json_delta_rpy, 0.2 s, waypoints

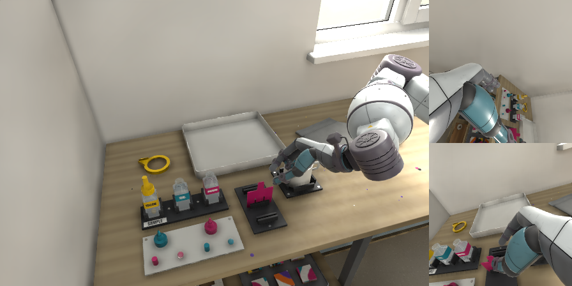R 756 -283 138, 73 13 -68, 13 -99 -5, 17, tips 21 32 153, 23 84 155, 8 54 93. L 618 212 356, 35 -92 -18, -82 -39 43, 119, tips 21 13 152, 30 -130 154, 6 -130 154. Base. Camera 821 304 670, 14 -79 -59, -99 -13 -6

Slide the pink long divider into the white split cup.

{"right": {"position": {"x": 6.9, "y": 1.8, "z": -5.5}, "grip": 0.12, "thumb": {"thumb_x": 0.0, "thumb_y": 3.5, "thumb_z": 0.0}, "index": {"index_x": 0.0, "index_y": -2.5, "index_z": 0.0}, "middle": {"middle_x": -0.1, "middle_y": 0.1, "middle_z": 0.2}}, "left": {"position": {"x": -0.1, "y": 0.0, "z": 0.1}}, "base": {"forward": 0.1, "left": -0.1, "turn_left": 0.0}}
